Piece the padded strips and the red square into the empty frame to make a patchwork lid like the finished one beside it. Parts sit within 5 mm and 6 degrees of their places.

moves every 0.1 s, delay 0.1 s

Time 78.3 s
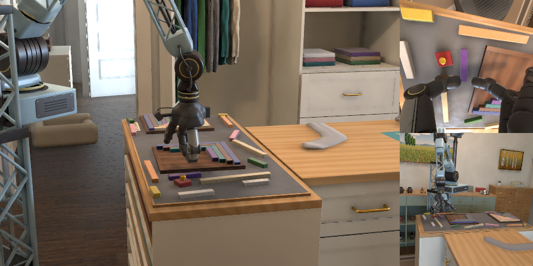C515 R491627647498600507469492595021t500477658i530625657m500521660r470624657e435459636

hold
hold
hold
R501511500
R502521499
R502527499
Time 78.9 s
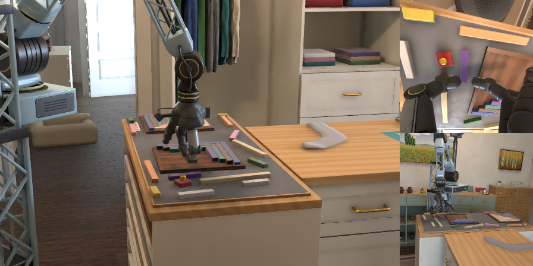C515 R491630647497600507469492595021t500477658i530625657m500521660r470624657e438462636

R502526499
R500520500
R500514500
hold
hold
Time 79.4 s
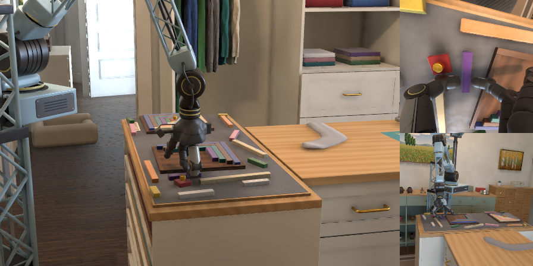C515 R491639647497600507469492595021t500477658i530625657m500521660r470624657e444467635

hold
Rt500504500m500497500
Rt500505500m500495500
Rt500505500
Rt500504500m500495500
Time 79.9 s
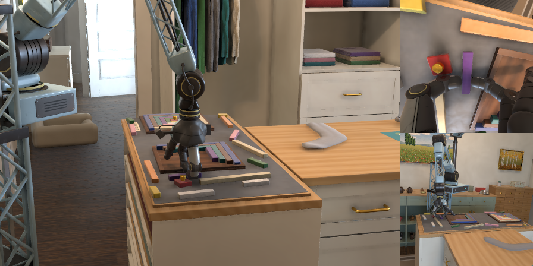C515 R491640646498600507469492595013t500481658i530625657m500517660r470624657e444468635

Rt500503500m500495500
Rt500499499i500499501m500498499
R500502501t500501498i500494505m500496497r500495504
Ri500493506r500493506
R500500500t500503499i500493506m500495498r500492506
R500495500i500492506r500492506
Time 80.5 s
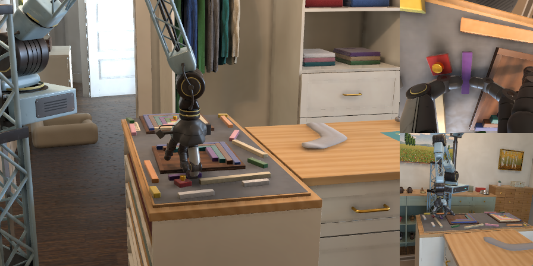C515 R491640647497600507469492595012t500480658i530620661m500516660r470619661e444468635

R500490500i500492506r500492506
R500485500
R500482504i500494504r500494504
R501481512500501500500r500494504
R502484523499502500500
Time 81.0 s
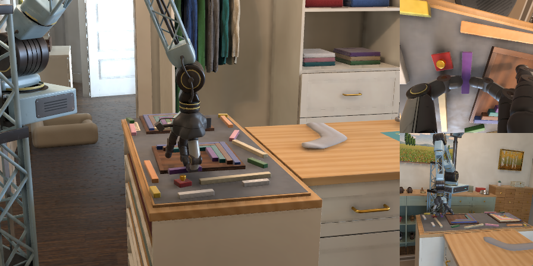C515 R491633647498600507469492595012t500480658i530611668m500516660r470611668e440464636

R502488534499502500500i500497502
R502492543499503500500
R502496550499504500500
R503499554499504500500
R504500556499504499500
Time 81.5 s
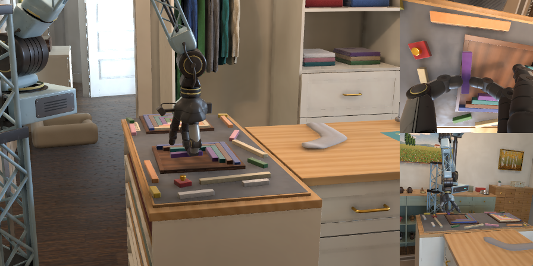C515 R492627668498600506475494597012t500480658i530607671m500516660r470606671e440458654

R504501556499504499500
R503501556499504500500
R503501551499503500500
R502501542500503500500
R501501529500502500500
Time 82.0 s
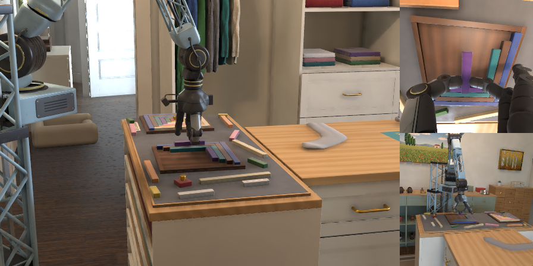C515 R494627694499600504481496598012t500480658i530606671m500516660r470606671e443458671

R501501518
R501501510
hold
R500501500500501499500
hold
